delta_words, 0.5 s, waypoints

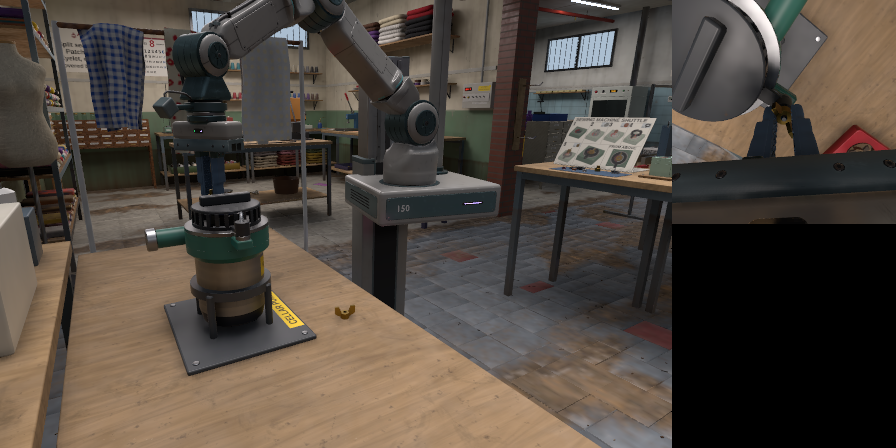R -219 139 724, -1 100 0, -94 -1 35, 14. Base. Camera 355, 0 27 96, 100 1 0

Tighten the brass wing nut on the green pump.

R right 0 cw 41 close 14 B500500500
